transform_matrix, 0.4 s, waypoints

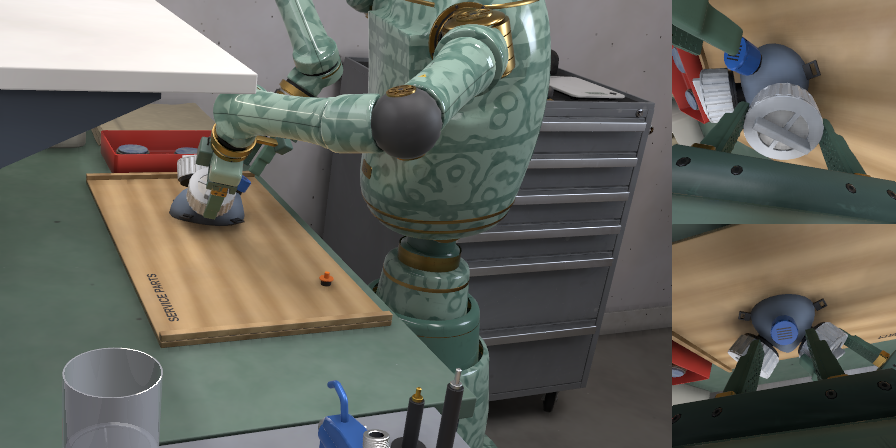R 386 74 107, 49 8 -87, -17 99 -1, 49. L 458 143 77, 11 -57 -81, 14 82 -56, 78. Base. Camera 631 1540 570, -25 -90 -35, -97 23 11
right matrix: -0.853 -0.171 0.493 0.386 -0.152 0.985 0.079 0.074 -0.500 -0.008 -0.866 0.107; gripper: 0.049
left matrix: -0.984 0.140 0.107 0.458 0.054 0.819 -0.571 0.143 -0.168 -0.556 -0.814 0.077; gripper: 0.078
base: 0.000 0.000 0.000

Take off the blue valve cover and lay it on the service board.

right matrix: -0.853 -0.154 0.499 0.399 -0.153 0.987 0.043 0.077 -0.499 -0.040 -0.866 0.077
left matrix: -0.986 0.139 0.097 0.459 0.060 0.821 -0.568 0.143 -0.158 -0.554 -0.817 0.077; gripper: 0.065
